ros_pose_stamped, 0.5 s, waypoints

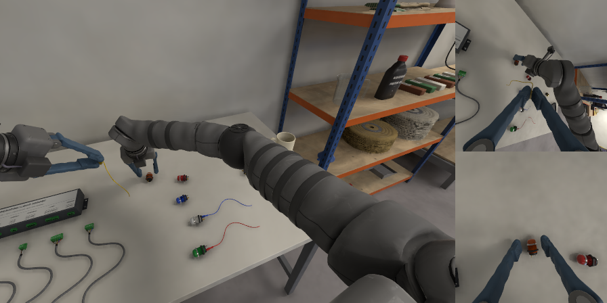R 747 -30 43, 37 -6 -93, -15 -99 0, 44. L 582 73 265, 46 -59 -67, 2 -75 66, 3. Camera 96 -40 589, 70 -36 -62, -46 -89 0
right_pose: {position: {x: 0.7466, y: -0.0297, z: 0.0429}, orientation: {x: 0.979, y: -0.074, z: 0.190, w: 0.014}}
right_gripper: {position: 0.0442}
left_pose: {position: {x: 0.5822, y: 0.0735, z: 0.2655}, orientation: {x: 0.909, y: 0.090, z: 0.216, w: 0.343}}
left_gripper: {position: 0.0033}

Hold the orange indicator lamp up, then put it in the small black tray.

right_pose: {position: {x: 0.7467, y: -0.0297, z: 0.0200}, orientation: {x: 0.979, y: -0.071, z: 0.190, w: 0.013}}
left_pose: {position: {x: 0.5821, y: 0.0734, z: 0.2655}, orientation: {x: 0.909, y: 0.090, z: 0.216, w: 0.343}}
left_gripper: {position: 0.0000}
